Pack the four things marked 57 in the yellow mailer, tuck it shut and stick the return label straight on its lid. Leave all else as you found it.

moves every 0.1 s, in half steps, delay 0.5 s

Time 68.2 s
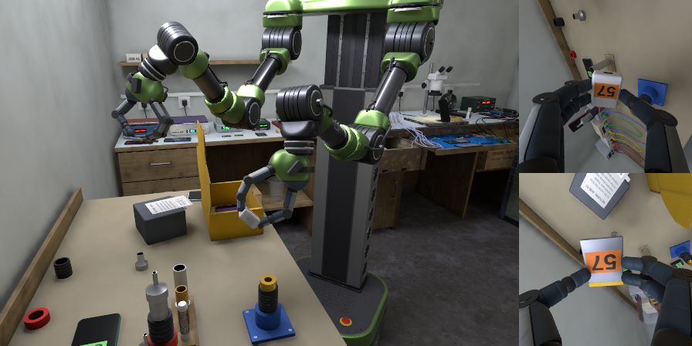C520 R433554446488595471597506477038t500473629i512528631m488528631e488552522 L499581405435570470575565489035t500526645i512475646m488474646e573566484

R501472502e499472498 L501472502e498472497
R501452502e498454497 L501452502e497454495
R501438502e497442495 L501438502e497444495
R502438503e498440497 L502438503e497442495
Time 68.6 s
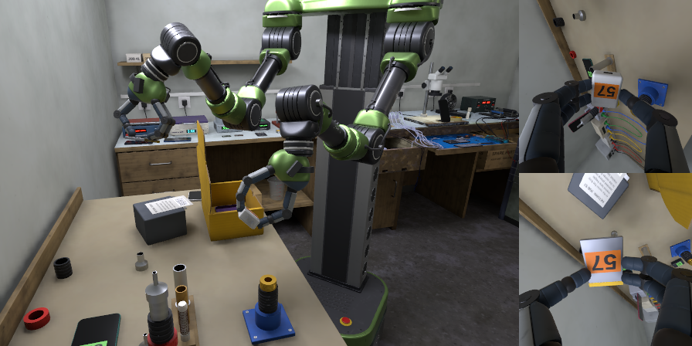C520 R433554446488595471597506478038t500473629i512528631m488528631e488552522 L499581405435570470575565489035t500526645i512475646m488474646e573566484

R502438503e498440497 L502440503e498442497
R502442503e499442498 L501444502e498442497
R501446502e499444498 L501448502e499444498
R501460502e499452503 L501458502e500448500
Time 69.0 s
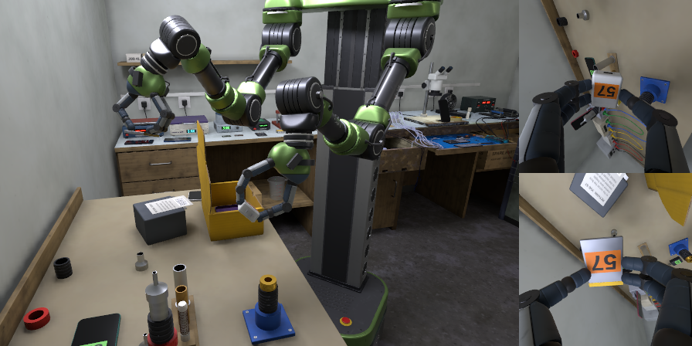C520 R433546446488595471597506478038t500473629i512528631m488528631e488546521 L499573405435570470575565489035t500526645i512475646m488474646e573561484

R501478502 Le500466500
hold
hold
hold
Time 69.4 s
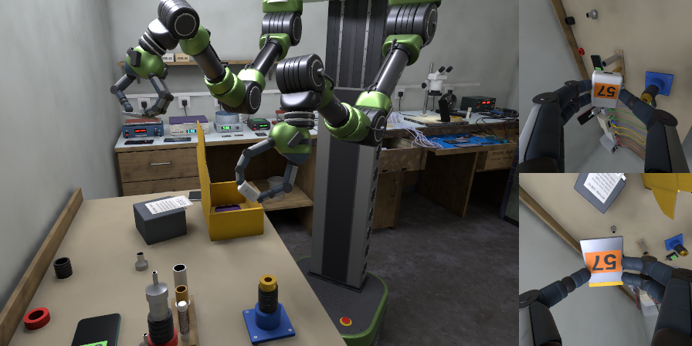C520 R433536446488595471597506478038t500473629i512528631m488528631e488536521 L499564405435570470575565489035t500526645i512475646m488474646e573551483

hold
hold
B500501499
R502496503 B501508491
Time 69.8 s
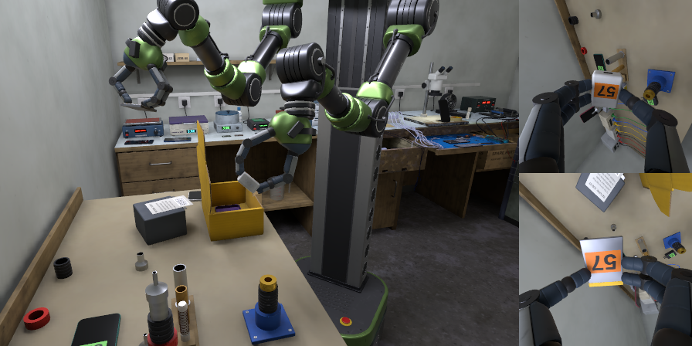C520 R433535446488595471597506478038t500473629i512528631m488528631e488533522 L499562405435570470575565489035t500526645i512475646m488474646e573548484

Li500511497 B502519477
B503533461
B505545448
B507556438
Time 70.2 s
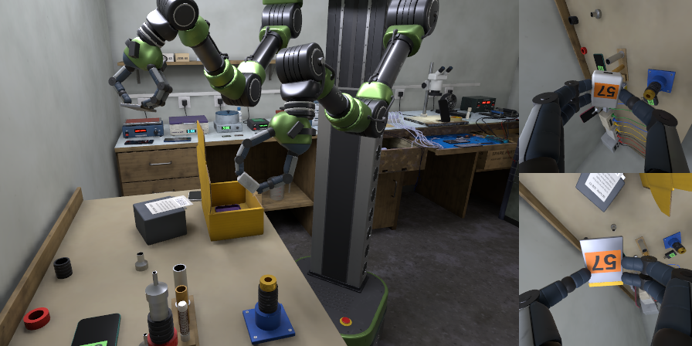C520 R433535446488595471597506477038t500473629i512528631m488528631e488533522 L499562405435570470575565489035t500526645i512475646m488474646e573548484

B508562430
B509565426
B509564425
B509561429
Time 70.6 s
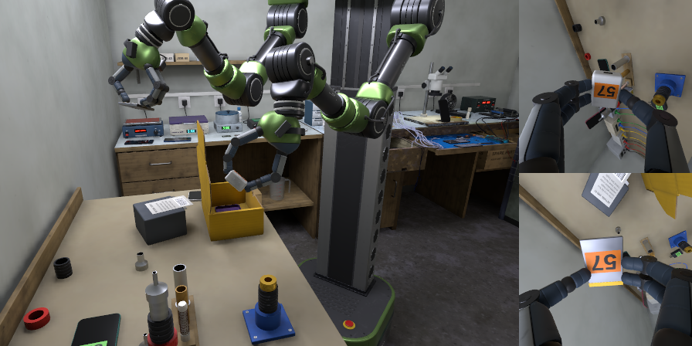C520 R429535454485595472595505468038t500473629i512528631m488528631e492533523 L491562407433570476574565482035t500526645i512475646m488474646e573548478

B507554436
B506546446
B504535459
B503522474
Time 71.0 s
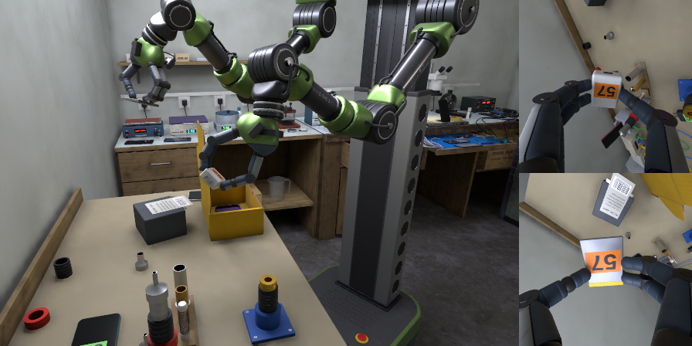C520 R427535471479595477585506447038t500473629i512528631m488528631e502533525 L476562411429570493567565465035t500526645i512475646m488474646e571547464

B501509489
hold
hold
hold
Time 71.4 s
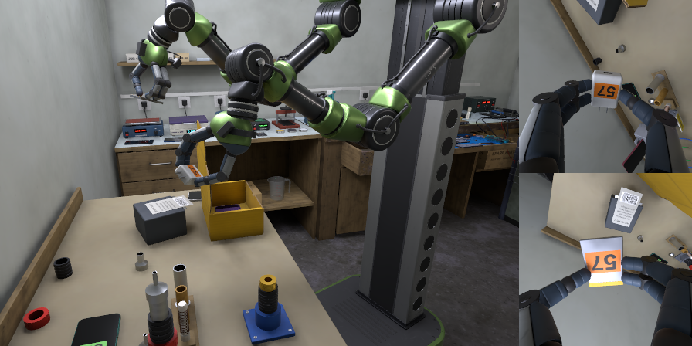C520 R427535482476595480577506436038t500473629i512528631m488528631e509533526 L467562415428570502562565457035t500526645i512475646m488474646e568547454

hold
hold
hold
hold
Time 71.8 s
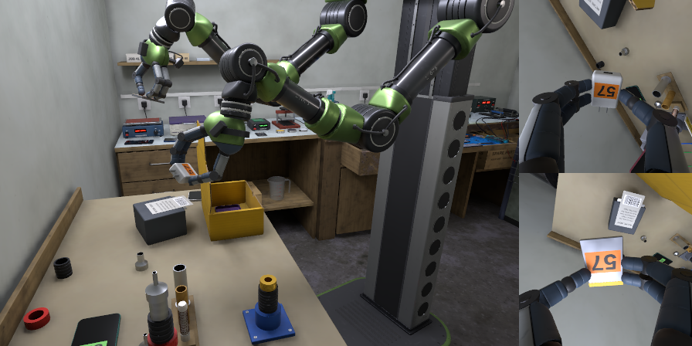C520 R426535485476595480576506435038t500473629i512528631m488528631e510533526 L465562417429570504561565455035t500526645i512475646m488474646e567548453

hold
R505498504
R521502503502498503500
R543506501506496506500
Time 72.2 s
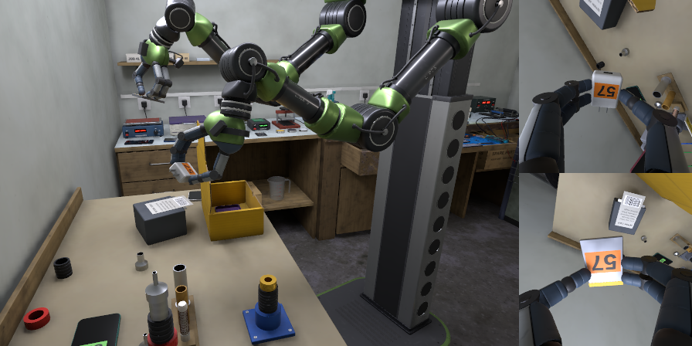C520 R426535484476595480576506435038t500473629i512528631m488528631e510533526 L466562417428570504561565456035t500526645i512475646m488474646e567548453

R575512500510494508500
R602514500511492510500
R621518504511492510500
R629518506510492508500
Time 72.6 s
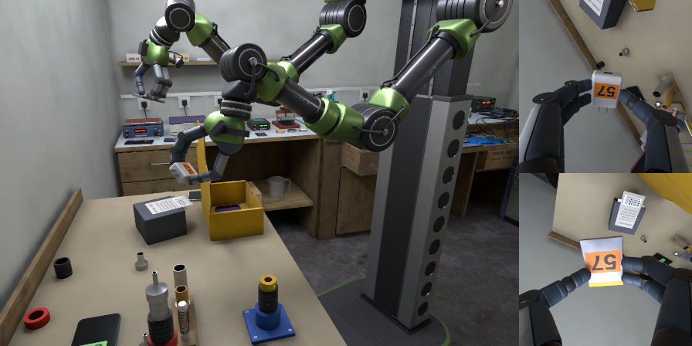C520 R428535484475595481576507435038t500473629i512528631m488528631e510534526 L465562417428570504561565456035t500526645i512475646m488474646e567548453

R630520508509494506500
R630522508507494503500
R626530506506496501500
R623536503505496497500
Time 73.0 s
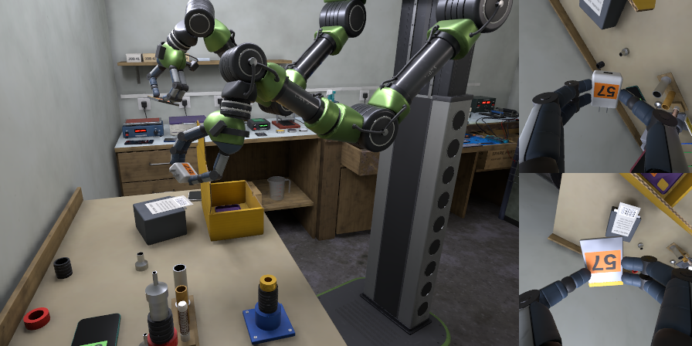C520 R444538484470594485578515439038t500473629i512528631m488528631e520544526 L465562417428570504561565456035t500526645i512475646m488474646e567548453

R605544502504496495500
R585552501505496492500
R561564499505498492500
R542576500506500491500
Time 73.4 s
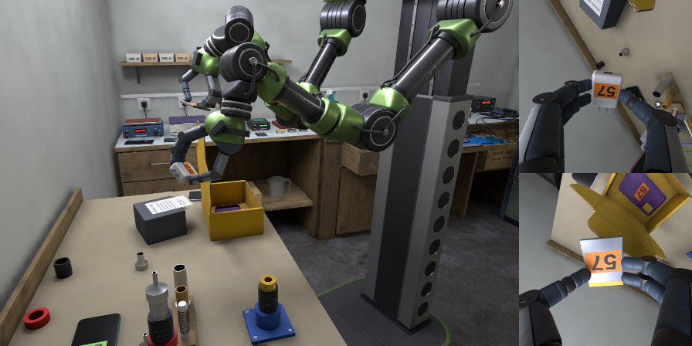C520 R463541485468594487579519442038t500473629i512528631m488528631e534554528 L465562417428570504561565456035t500526645i512475646m488474646e567547453

R526594500505502490500
R513612499505504485500
R505624497504508481500
R501626494504512476500
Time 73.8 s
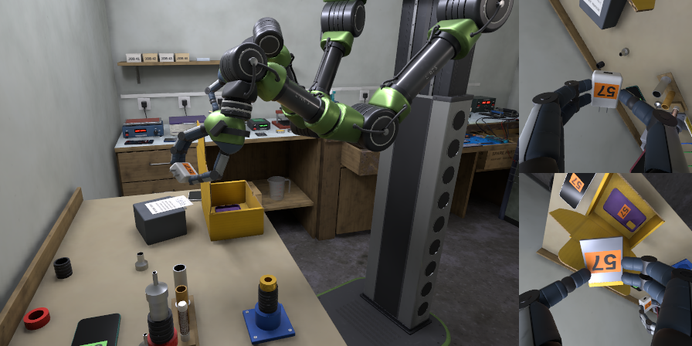C520 R480552485472595490581518445038t500473629i512528631m488528631e544561532 L465562417428570504561565456035t500526645i512475646m488474646e567547453

R505622492505518471500
R506612491504524469500
R509588492505524471500
R511562495505520478500
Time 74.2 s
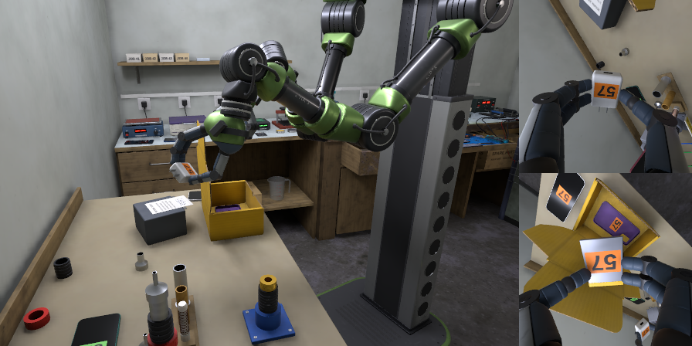C520 R482568485478597493581514443038t500473629i512528631m488528631e549565537 L465562417428570504561565456035t500526645i512475646m488474646e567547453

R509532499503512486500
hold
Rt500511495m500492498
hold
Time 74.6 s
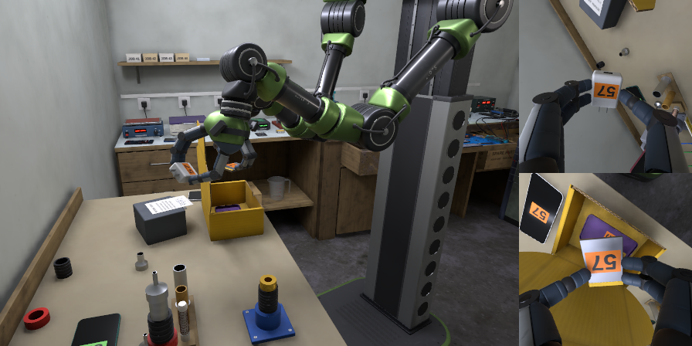C520 R483589483497600498574501433038t500473629i512528631m488528631e547565538 L465562417428570504561565456035t500526645i512475646m488474646e567547453

hold
hold
hold
R500498500
